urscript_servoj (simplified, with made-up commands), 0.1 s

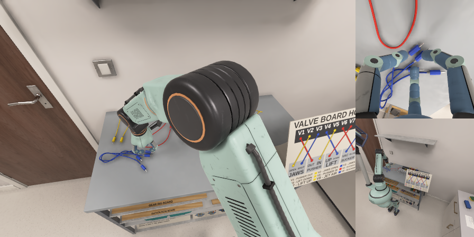R joints -36 34 94 -13 43 -139, 444 306 911, 9 -3 -100, -99 -7 -9, 28, tips 0 -22 147, 19 11 146, -20 11 147. Torso joints 274. Base. Camera 52 202 1523, 67 -7 -74, -10 -99 0
servoj([-0.6216, 0.5985, 1.6387, -0.2354, 0.7458, -2.4307])
rq_move(204)
set_thumb([0.000, -0.022, 0.147])
set_index([0.019, 0.011, 0.146])
set_middle([-0.020, 0.011, 0.147])
set_torso([0.274])
set_base([0.000, 0.000, 0.0000])

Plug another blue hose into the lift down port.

servoj([-0.5941, 0.6181, 1.5941, -0.1292, 0.8009, -2.2837])
rq_move(203)
set_thumb([0.000, -0.022, 0.146])
set_index([0.020, 0.011, 0.146])
set_middle([-0.020, 0.012, 0.147])
set_base([0.000, 0.000, -0.0001])
